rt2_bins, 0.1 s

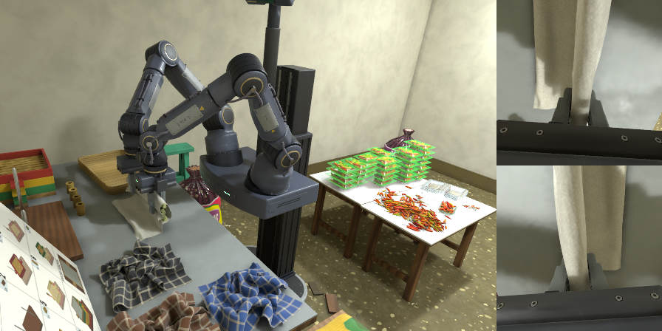R 481 -42 836, 0 0 -100, 100 3 0, 22. L 477 108 836, 0 0 -100, -100 -3 0, 19. Base. Camera 836 997 1390, -57 -72 -39, -80 59 7

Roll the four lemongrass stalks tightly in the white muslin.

0 122 128 122 128 128 128 218 121 128 121 128 128 128 221 128 128 128
